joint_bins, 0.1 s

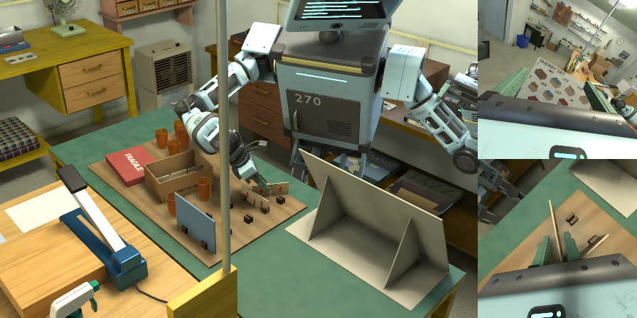R joints 84 32 -63 93 -81 88 -69, 455 -76 58, -34 48 -81, 82 57 0, 26. L joints 30 46 63 144 -98 85 24, 355 431 385, 97 -20 -11, -17 -96 24, 110. Torso joints 434. Base. Camera 1668 386 966, -77 -35 -53, -41 91 0

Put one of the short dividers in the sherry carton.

127 128 128 129 128 127 128 61 128 128 128 128 128 128 128 255 128 128 128 128
